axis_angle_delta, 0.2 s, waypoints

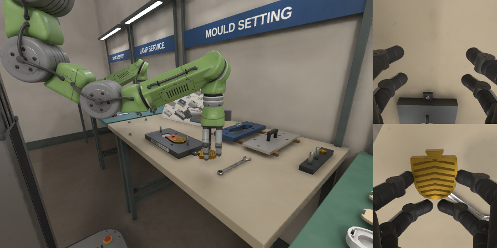R 430 -404 77, 0 -1 -100, 76 65 -1, 45, tips 18 -30 147, 18 31 147, -18 10 142, -18 -11 142. L 480 199 100, 0 0 -100, 100 2 0, 70, tips 18 43 147, 18 -43 147, -18 -43 147, -18 43 147. Base. Camera 60 -765 325, 57 77 -29, 80 -60 -3

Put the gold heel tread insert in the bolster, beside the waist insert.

right position: 2.7 11.8 2.0; rotation: 0.02 0.01 1.00 43.1; gripper: 3.0; thumb: 0.0 1.5 -0.4; index: 0.0 -2.1 -0.6; middle: 0.0 0.1 0.1; ring: 0.0 -0.1 0.0
left position: 0.0 0.0 0.0; gripper: 7.0; thumb: 0.0 0.0 0.0; index: 0.0 -0.1 0.0; middle: 0.0 0.0 0.0; ring: 0.0 -0.1 0.0
base: 0.0 0.0 0.0
